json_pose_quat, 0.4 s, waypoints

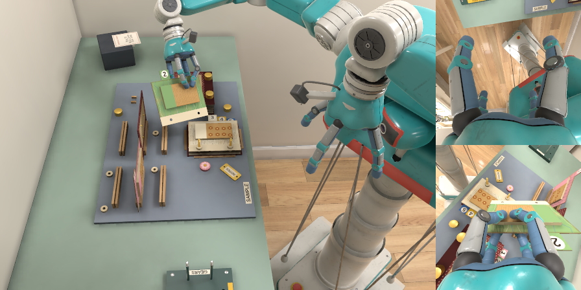R 293 -531 173, 25 70 -67, 75 -58 -33, 11, tips 0 -12 123, 12 0 123, 0 12 123, -12 0 124. L 352 -36 397, 0 0 -100, 0 -100 0, 126, tips 0 73 123, 73 0 123, 0 -73 123, -73 0 123. Base. Camera 802 144 883, -45 -48 -75, -75 66 3
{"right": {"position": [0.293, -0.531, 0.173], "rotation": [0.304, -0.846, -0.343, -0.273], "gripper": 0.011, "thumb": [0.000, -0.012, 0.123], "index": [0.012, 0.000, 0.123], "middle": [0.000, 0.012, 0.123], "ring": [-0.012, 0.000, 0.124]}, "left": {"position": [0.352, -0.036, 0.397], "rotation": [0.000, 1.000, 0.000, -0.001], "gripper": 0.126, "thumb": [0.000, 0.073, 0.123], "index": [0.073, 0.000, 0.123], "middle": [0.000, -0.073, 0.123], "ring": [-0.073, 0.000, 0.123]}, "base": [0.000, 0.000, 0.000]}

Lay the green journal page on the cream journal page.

{"right": {"position": [0.233, -0.498, 0.134], "rotation": [0.390, -0.838, -0.156, -0.350], "gripper": 0.000, "thumb": [0.000, -0.004, 0.118], "index": [-0.002, -0.001, 0.116], "middle": [0.000, 0.000, 0.116], "ring": [0.003, -0.001, 0.116]}, "left": {"position": [0.352, -0.035, 0.397]}}
